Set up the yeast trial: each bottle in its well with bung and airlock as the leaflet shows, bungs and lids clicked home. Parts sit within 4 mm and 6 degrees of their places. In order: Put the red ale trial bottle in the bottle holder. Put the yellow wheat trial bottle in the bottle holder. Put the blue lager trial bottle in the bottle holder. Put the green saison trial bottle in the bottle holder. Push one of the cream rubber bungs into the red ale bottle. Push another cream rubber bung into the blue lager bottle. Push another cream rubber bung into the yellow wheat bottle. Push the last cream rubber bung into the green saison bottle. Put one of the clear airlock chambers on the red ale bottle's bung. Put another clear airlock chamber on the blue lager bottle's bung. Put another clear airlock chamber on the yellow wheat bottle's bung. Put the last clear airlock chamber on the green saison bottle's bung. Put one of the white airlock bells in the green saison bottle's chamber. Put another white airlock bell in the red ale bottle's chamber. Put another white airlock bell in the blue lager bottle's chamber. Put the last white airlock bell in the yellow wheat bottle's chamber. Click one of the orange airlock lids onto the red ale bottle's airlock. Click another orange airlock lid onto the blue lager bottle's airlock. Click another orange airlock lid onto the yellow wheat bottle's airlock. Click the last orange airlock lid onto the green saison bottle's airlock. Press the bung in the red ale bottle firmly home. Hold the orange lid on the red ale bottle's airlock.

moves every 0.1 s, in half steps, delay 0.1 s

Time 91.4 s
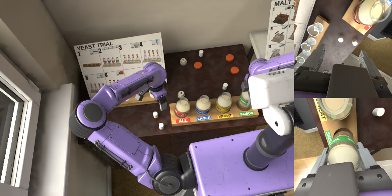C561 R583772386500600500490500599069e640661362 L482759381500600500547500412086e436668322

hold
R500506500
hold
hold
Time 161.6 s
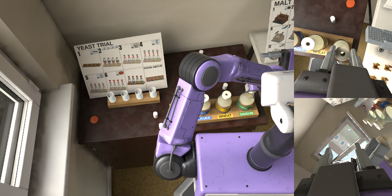C561 R589731404400500500500582443057e671683342 L583751387497593538600500508037e517655349

L498512501
hold
hold
L500522500
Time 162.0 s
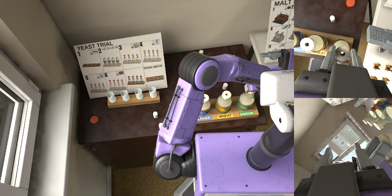C561 R589731404400500500500582443057e671683342 L583752388497593537600500507037e517655349

L500534500
L500542500e509516511
L500540500e504520517
L500538500e501522520
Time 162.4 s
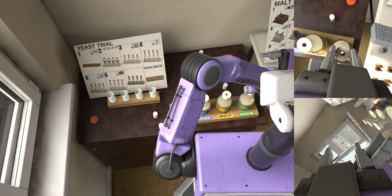C561 R589731404400500500500582443057e671683342 L583756388497593537600500507037e518657350

L500538500e500522518
L499536498e501522517
L500534500e500520516
L500528500e500516513
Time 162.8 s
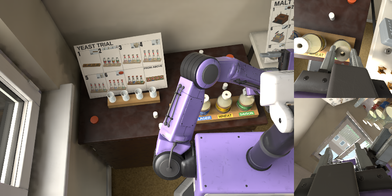C561 R589731404400500500500582443057e671683342 L583761387497593537600500508037e518661353

L500528500500500500500
hold
hold
hold
